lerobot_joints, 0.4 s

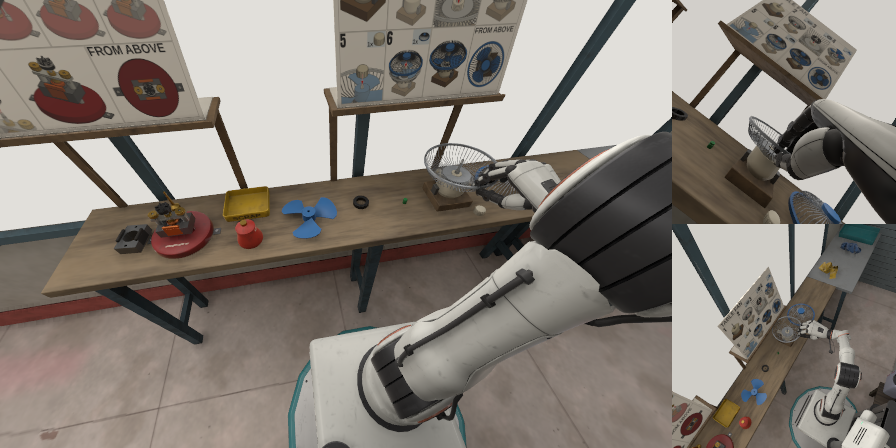R joints 74 9 122 57 98 -162, 442 -341 913, 70 11 -70, 68 16 71, 0, tips 22 59 176, 31 78 179, 6 76 178, -18 81 172, -39 75 154. Torso joints 307. Base. Camera 16 142 1369, 63 -10 -77, -16 -99 0
{"j1.pos": 74.5, "j2.pos": 8.5, "j3.pos": 122.2, "j4.pos": 57.3, "j5.pos": 98.0, "j6.pos": -162.4, "grip.pos": 0, "thumb_x.pos": 22.1, "thumb_y.pos": 58.7, "thumb_z.pos": 176.0, "index_x.pos": 30.7, "index_y.pos": 77.6, "index_z.pos": 178.5, "middle_x.pos": 5.9, "middle_y.pos": 75.7, "middle_z.pos": 177.5, "ring_x.pos": -17.7, "ring_y.pos": 80.9, "ring_z.pos": 172.1, "little_x.pos": -39.0, "little_y.pos": 75.2, "little_z.pos": 154.4, "t1.pos": 307.4, "forward.pos": 0.0, "left.pos": 0.0, "turn_left.pos": 0.0}

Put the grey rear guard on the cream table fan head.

{"j1.pos": 74.6, "j2.pos": 9.5, "j3.pos": 122.8, "j4.pos": 57.5, "j5.pos": 98.2, "j6.pos": -164.0, "grip.pos": 0, "thumb_x.pos": 23.4, "thumb_y.pos": 79.4, "thumb_z.pos": 168.0, "index_x.pos": 28.9, "index_y.pos": 61.1, "index_z.pos": 171.9, "middle_x.pos": 6.1, "middle_y.pos": 72.1, "middle_z.pos": 176.1, "ring_x.pos": -17.2, "ring_y.pos": 77.8, "ring_z.pos": 171.0, "little_x.pos": -39.0, "little_y.pos": 75.0, "little_z.pos": 154.4, "t1.pos": 307.5, "forward.pos": 0.0, "left.pos": 0.0, "turn_left.pos": 0.0}
